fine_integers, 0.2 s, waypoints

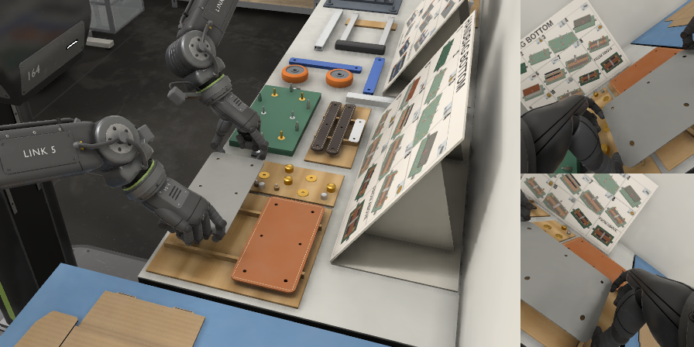R 477 -207 47, 0 14 -99, 100 0 0, 39, tips 11 4 97, 12 75 97, 5 37 63, -8 34 55, -18 33 50. L 475 1 48, 0 -14 -99, -100 -1 0, 39, tips 12 -4 96, 12 -75 97, 6 -37 63, -8 -34 55, -18 -33 50. Base. Camera 794 -787 663, -27 75 -61, 95 32 -2
47713,-20677,4693,-21473,-21473,-1476,3906,1139,413,9667,1229,7482,9705,527,3678,6252,-837,3351,5526,-1822,3285,4979,47452,51,4839,21595,-21301,1534,3893,1156,-415,9628,1237,-7461,9729,563,-3676,6251,-800,-3370,5516,-1826,-3275,5024,0,0,0

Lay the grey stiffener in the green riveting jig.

47707,-15277,5014,-21445,-21486,-1486,3896,1438,323,9721,1254,7450,9734,528,3678,6261,-843,3368,5504,-1800,3299,4947,47520,5244,5071,21600,-21300,1460,3857,1337,-416,9632,1275,-7454,9736,564,-3679,6219,-799,-3371,5522,-1815,-3275,5034,1,4,-2
